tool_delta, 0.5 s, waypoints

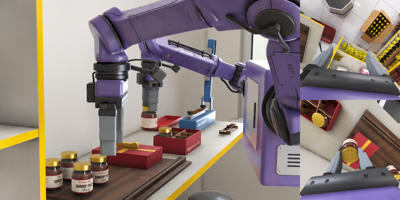R 2 259 1687, -3 100 5, 39 6 -92, 46. L -70 214 935, 0 100 0, -7 0 -100, 94. Base. Camera 1290, 0 14 99, 100 -1 0

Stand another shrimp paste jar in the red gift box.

R651445513504501500490 L500501500500500500500 B500500500
